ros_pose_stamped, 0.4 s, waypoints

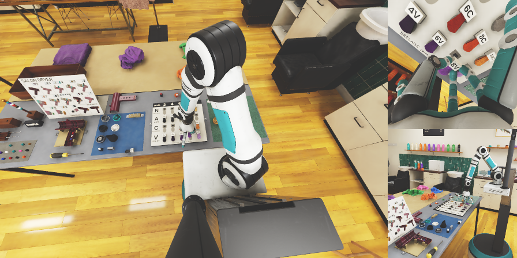R 373 182 876, 1 -1 -100, -6 -100 1, 23, tips 0 -14 148, 111 -36 130, 12 20 147, -10 18 146, -111 -36 130. Base. Camera 3 182 1688, 42 -4 -90, -10 -100 0
pose: {position: {x: 0.3728, y: 0.1820, z: 0.8755}, orientation: {x: 0.999, y: -0.031, z: 0.008, w: 0.006}}
gripper: {position: 0.0230}
thumb: {thumb_x: 0.0000, thumb_y: -0.0142, thumb_z: 0.1481}
index: {index_x: 0.1109, index_y: -0.0363, index_z: 0.1296}
middle: {middle_x: 0.0125, middle_y: 0.0204, middle_z: 0.1473}
ring: {ring_x: -0.0099, ring_y: 0.0178, ring_z: 0.1464}
little: {little_x: -0.1115, little_y: -0.0363, little_z: 0.1295}
base: {forward: 0.0000, left: 0.0000, turn_left: 0.000}

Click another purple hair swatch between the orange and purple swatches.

pose: {position: {x: 0.3730, y: 0.1759, z: 0.8736}, orientation: {x: 0.998, y: -0.057, z: 0.007, w: 0.006}}
gripper: {position: 0.0081}
thumb: {thumb_x: 0.0000, thumb_y: 0.0117, thumb_z: 0.1317}
index: {index_x: 0.1116, index_y: -0.0366, index_z: 0.1290}
middle: {middle_x: 0.0025, middle_y: 0.0017, middle_z: 0.1363}
ring: {ring_x: -0.0010, ring_y: -0.0009, ring_z: 0.1344}
little: {little_x: -0.1112, little_y: -0.0361, little_z: 0.1295}
base: {forward: 0.0000, left: 0.0001, turn_left: 0.000}
